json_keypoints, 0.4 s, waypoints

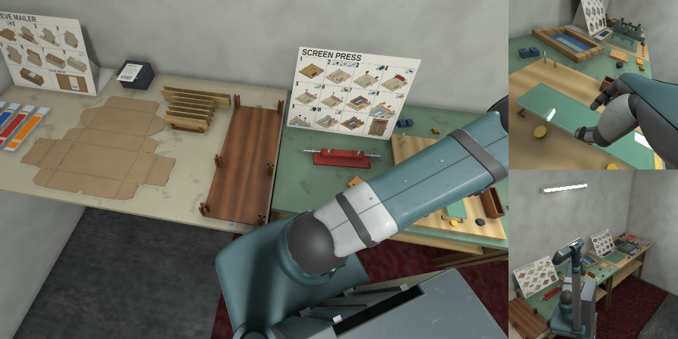R 106 -614 46, 39 -20 -90, -49 -87 -1, 25, tips 16 19 124, 14 73 125, 6 44 63. Base. Camera 3 149 766, 47 -18 -87, -35 -94 0
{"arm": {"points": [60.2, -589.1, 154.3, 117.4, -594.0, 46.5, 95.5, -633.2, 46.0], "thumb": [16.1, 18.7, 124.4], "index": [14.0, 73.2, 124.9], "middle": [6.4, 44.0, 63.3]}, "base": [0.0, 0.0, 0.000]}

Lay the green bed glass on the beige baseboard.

{"arm": {"points": [58.4, -585.5, 147.5, 112.0, -599.2, 40.0, 97.6, -625.0, 40.2], "thumb": [17.8, 46.9, 116.1], "index": [18.5, 44.8, 115.8], "middle": [6.4, 44.0, 63.2]}}
